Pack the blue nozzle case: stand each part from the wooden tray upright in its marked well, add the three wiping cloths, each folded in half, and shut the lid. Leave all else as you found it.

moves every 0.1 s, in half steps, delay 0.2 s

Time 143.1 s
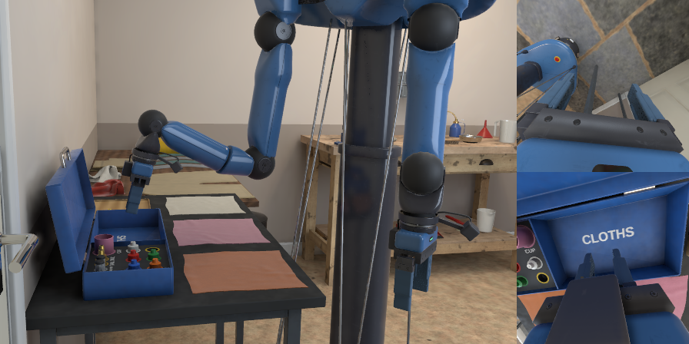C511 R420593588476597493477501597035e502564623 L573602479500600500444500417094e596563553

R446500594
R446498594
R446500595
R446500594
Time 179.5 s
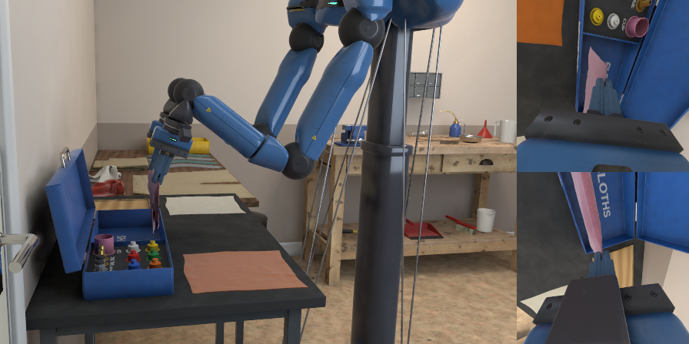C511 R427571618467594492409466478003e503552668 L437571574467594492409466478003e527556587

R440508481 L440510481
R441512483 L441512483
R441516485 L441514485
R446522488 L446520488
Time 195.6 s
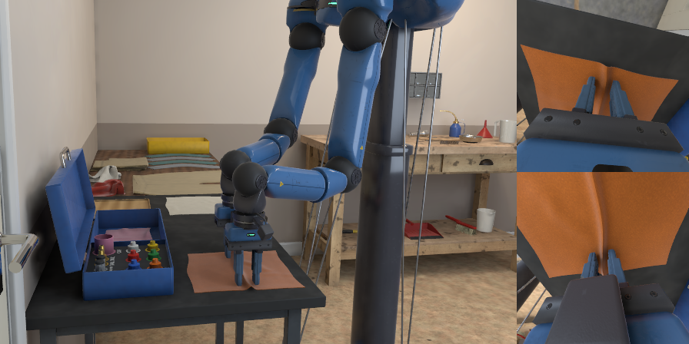C511 R488616572500600500403500476021e518546645 L497616528500600500403500477028e555564583

hold
hold
L500502500500500500490
R500504500500500500490 L500504500
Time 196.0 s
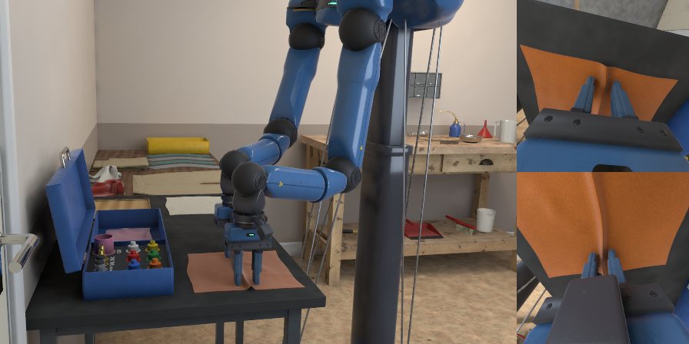C511 R488616572500600500403500476021e518546645 L497616528500600500403500477031e555564583

R500506500500500500490 L500506500
R500508500
L500508500
hold
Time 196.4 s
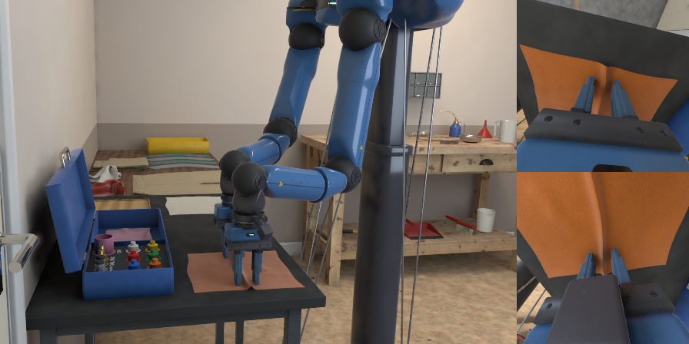C511 R488616572500600500403500476030e518546645 L497616528500600500403500477031e555563583

hold
R500510500
L500510498500500500494
R500508500
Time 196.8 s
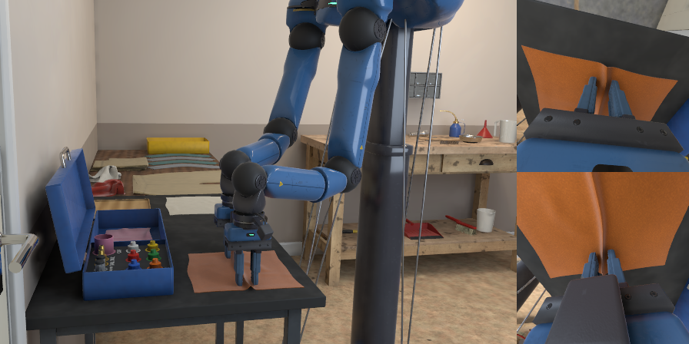C511 R488616572500600500403500476020e518545645 L497616528500600500403500477024e555563583

R500508500500500500490 L500508498502500500490
R500508500500500500490 L500508498502500500490
R500510500500500500490 L500508500500500500503
hold
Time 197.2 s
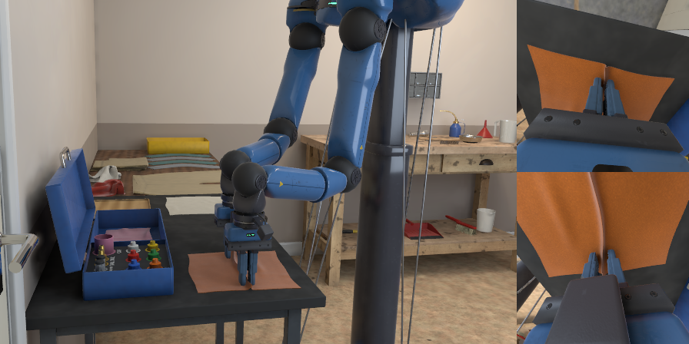C511 R488616572500600500403500476020e518546645 L497616528500600500403500477009e555563583

R500508500500500500491
R498508500 L500510500
R498508500500500500497 L500510500502500498495
hold
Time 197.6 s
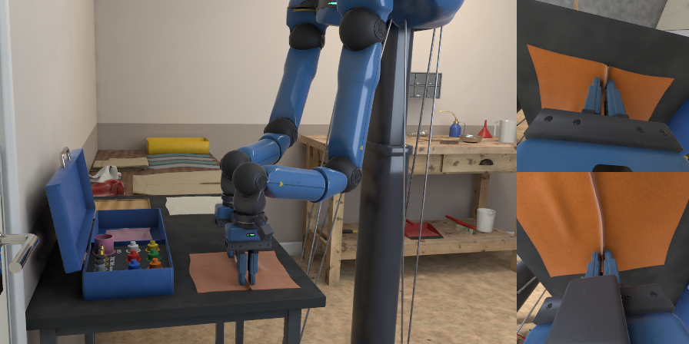C511 R488616572500600500403500476010e518546645 L497616528499600500403499477012e555563583

R498510500500500500503 L500508500500500500500
hold
R498502498 L498502498
hold
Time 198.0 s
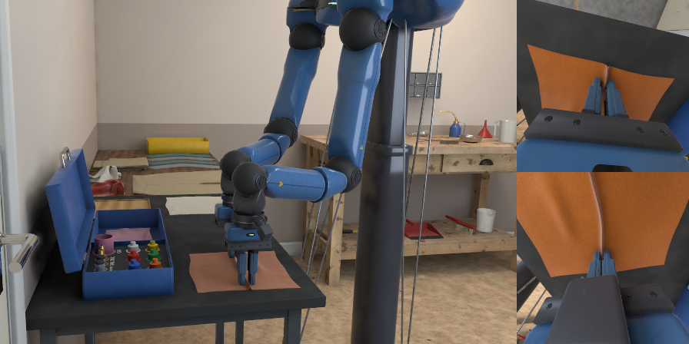C511 R488616572500600500403500476005e518546645 L497616528500600499403499477008e555563583

hold
hold
hold
R500502498500500500497
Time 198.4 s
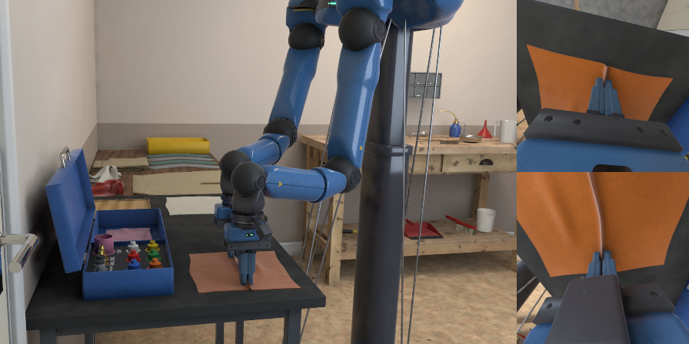C511 R488616572500600500403500476007e518546645 L497616528500600500403500477004e555564583

R500504498 L500504498
R500506498 L500506500
R500508500 L500508500
L500508498500500500495
hold
